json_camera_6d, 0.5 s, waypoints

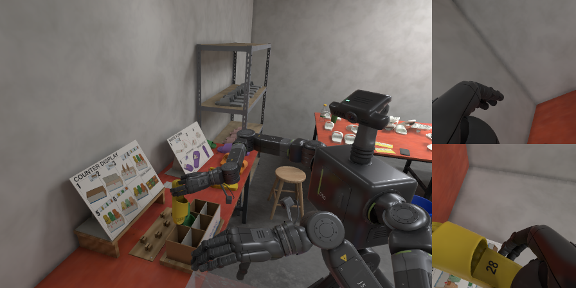R -151 187 996, -80 24 55, -55 9 -83, 42, tips 14 18 124, 23 76 125, 7 75 125, -10 43 56, -22 42 50. L 7 257 519, -58 77 27, 81 51 30, 96, tips 15 12 123, 21 -106 124, 4 -106 125, -13 -107 122, -28 -104 102. Base. Camera 867, 2 -92 -40
{"right": {"position": [-0.151, 0.187, 0.996], "rotation": [0.249, 0.966, -0.065, -0.549, 0.086, -0.832], "gripper": 0.042, "thumb": [0.014, 0.018, 0.124], "index": [0.023, 0.076, 0.125], "middle": [0.007, 0.075, 0.125], "ring": [-0.010, 0.043, 0.056], "little": [-0.022, 0.042, 0.050]}, "left": {"position": [0.007, 0.257, 0.519], "rotation": [-0.092, -0.395, 0.914, 0.808, 0.507, 0.301], "gripper": 0.096, "thumb": [0.015, 0.012, 0.123], "index": [0.021, -0.106, 0.124], "middle": [0.004, -0.106, 0.125], "ring": [-0.013, -0.107, 0.122], "little": [-0.028, -0.104, 0.102]}, "base": [0.000, 0.000, 0.000]}

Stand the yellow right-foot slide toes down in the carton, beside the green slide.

{"right": {"position": [-0.155, 0.226, 0.954], "rotation": [0.192, 0.918, 0.347, -0.294, 0.391, -0.872], "gripper": 0.027, "thumb": [0.016, 0.044, 0.117], "index": [0.022, 0.062, 0.123], "middle": [0.006, 0.061, 0.121], "ring": [-0.010, 0.043, 0.056], "little": [-0.021, 0.042, 0.050]}, "left": {"position": [0.007, 0.257, 0.518], "rotation": [-0.092, -0.395, 0.914, 0.808, 0.507, 0.300], "gripper": 0.096, "thumb": [0.015, 0.012, 0.123], "index": [0.021, -0.106, 0.124], "middle": [0.004, -0.106, 0.125], "ring": [-0.013, -0.107, 0.122], "little": [-0.028, -0.104, 0.102]}, "base": [0.000, 0.000, 0.000]}
